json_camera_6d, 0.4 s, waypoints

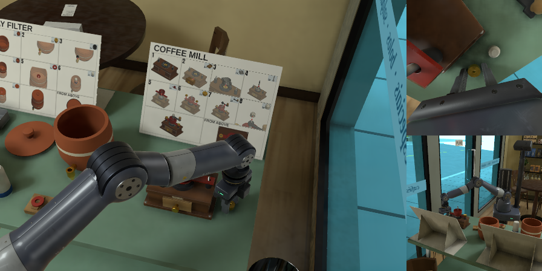R 78 196 1187, -4 70 71, 63 -53 56, 36. Base. Camera 995, 4 -70 -71
{"arm": {"position": [0.078, 0.196, 1.187], "rotation": [-0.773, -0.472, 0.424, 0.633, -0.531, 0.564], "gripper": 0.036}, "base": [0.000, 0.000, 0.000]}

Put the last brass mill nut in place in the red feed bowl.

{"arm": {"position": [0.078, 0.196, 1.187], "rotation": [-0.773, -0.472, 0.424, 0.632, -0.531, 0.564], "gripper": 0.015}, "base": [0.000, 0.000, 0.000]}
